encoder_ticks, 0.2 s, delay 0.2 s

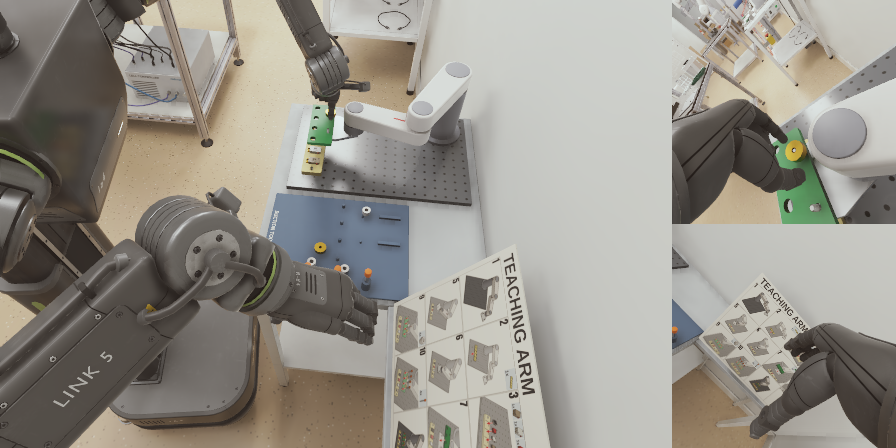R joints 148 79 -130 129 80 -73 51, 443 -300 355, 0 0 -100, 100 0 0, 81, tips 13 -10 103, 18 89 104, 3 90 105, -11 90 102, -24 88 86. L joints 111 38 -142 103 79 -81 152, 485 316 133, 0 0 -100, -2 -100 0, 22, tips 13 -15 104, 12 -63 105, 5 -36 62, -8 -34 55, -18 -33 49. Torso joints 767. Base. Camera 439 -487 807, 5 57 -82, 100 -5 2
3728,2943,574,3517,2963,1221,2623,81,13,-10,103,18,89,104,3,90,105,-11,90,102,-24,88,86,3313,2477,428,3225,2948,1128,3783,22,13,-15,104,12,-63,105,5,-36,62,-8,-34,55,-18,-33,49,767,0,0,2048

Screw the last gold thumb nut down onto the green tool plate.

3728,2943,574,3517,2963,1221,2624,81,13,-10,103,18,89,104,3,90,105,-11,90,102,-24,88,86,3349,2343,439,3339,2904,1170,3782,22,13,-15,104,12,-63,105,5,-37,62,-8,-34,55,-18,-33,49,767,0,0,2048
